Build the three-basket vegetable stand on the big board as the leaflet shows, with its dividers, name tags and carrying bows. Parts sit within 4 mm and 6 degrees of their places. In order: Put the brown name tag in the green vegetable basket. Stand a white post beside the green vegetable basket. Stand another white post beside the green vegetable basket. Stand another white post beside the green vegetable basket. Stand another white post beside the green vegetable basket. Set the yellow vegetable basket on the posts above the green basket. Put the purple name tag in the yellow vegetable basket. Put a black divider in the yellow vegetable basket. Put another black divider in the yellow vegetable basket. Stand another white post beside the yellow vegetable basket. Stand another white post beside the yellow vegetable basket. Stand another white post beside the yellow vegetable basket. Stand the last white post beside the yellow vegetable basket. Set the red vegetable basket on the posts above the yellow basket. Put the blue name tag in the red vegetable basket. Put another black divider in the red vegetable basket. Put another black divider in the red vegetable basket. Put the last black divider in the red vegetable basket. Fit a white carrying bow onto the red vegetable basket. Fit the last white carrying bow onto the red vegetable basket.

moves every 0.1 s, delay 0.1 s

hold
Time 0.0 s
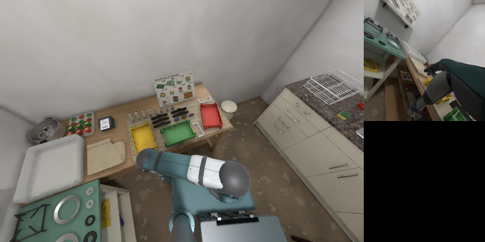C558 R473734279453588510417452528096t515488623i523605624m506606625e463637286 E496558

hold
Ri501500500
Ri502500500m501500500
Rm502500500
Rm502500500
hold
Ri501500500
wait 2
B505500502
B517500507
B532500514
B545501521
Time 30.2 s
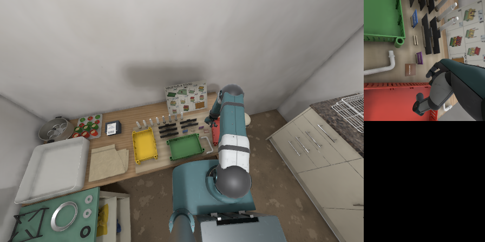C558 R568740390551585486440547565032t516515608i516579608m506543574e555600347 E496558

R498503500505509502500
R498503500505509502500
R498504499505509502500
R498504499505509503500
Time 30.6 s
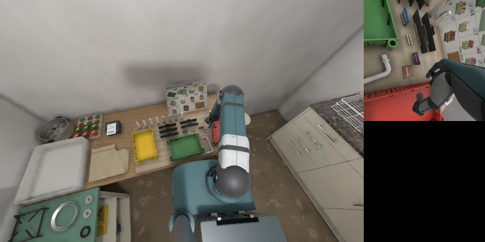C558 R567742390546588485448540576032t516515608i516579608m506543574e555601347 E496558

R498504500505509503500
R498504500505509503500
R498504500505509503500
R498504500505508503500
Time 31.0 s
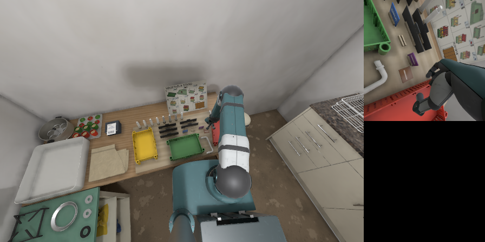C558 R566744390541590485457533584032t516515608i516579608m506543574e556602347 E496558

R498504500505508503500
R498505500505509503500
R498505499505509504500
R498506499505508504500
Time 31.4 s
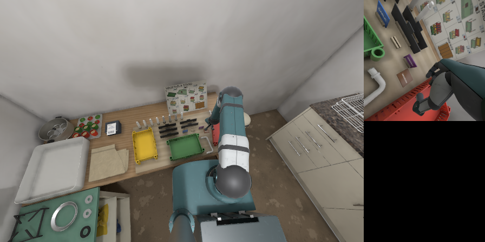C558 R565746390533593488468524592032t516515608i516579608m506543574e556604347 E496558

R498506499506508504500
R499506499506508504500
R499507500505508504500
R499508500505508504500
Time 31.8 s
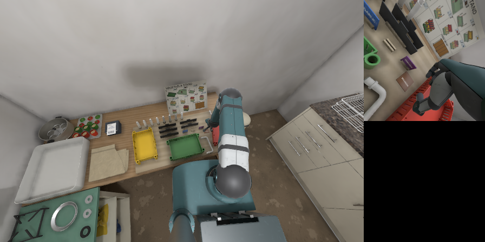C558 R564748390527596492479514597032t516515608i516579608m506543574e556608348 E496558

R499508500506508504500
R499510499506508504500
R499513499505508505500
R499516499505507504500
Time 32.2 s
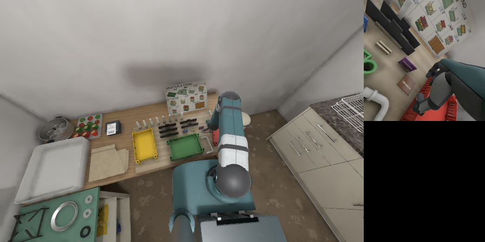C558 R563753390520598497491505599032t516515608i516579608m506543574e556613348 E496558

R499517499505506504500
R499512499
R500504500501501501500
R500500500
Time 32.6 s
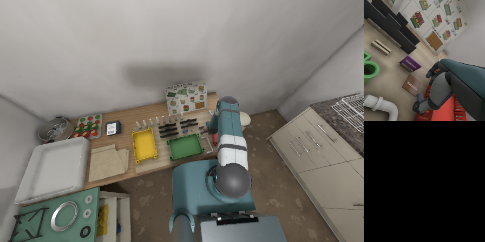C558 R562758389515599500498500600032t516515608i516579608m506543574e557619347 E496558

hold
R500500500
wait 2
R499507500500499500500
R499513501500499499500
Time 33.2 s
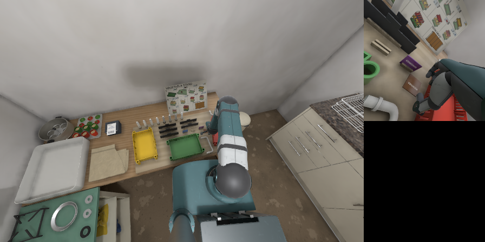C558 R562760390515599500497500600032t516515608i516579608m506543574e556620347 E496558

R499515501500498499500
R499514501
R499512500
R499508500
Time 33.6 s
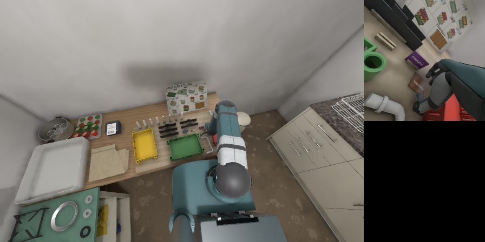C558 R562765390516599500496500600032t516515608i516579608m506543574e556625347 E496558

hold
R500502499
hold
Rt500501500
Rt501504499i501495500
Rt501505499
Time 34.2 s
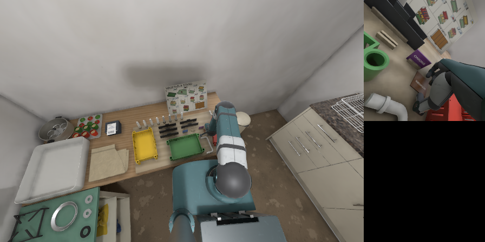C558 R562766390516599501496500600030t516516607i516578608m506543574e556627347 E496558

hold
Rt501505499i501495500
hold
Rt500499500i500499500
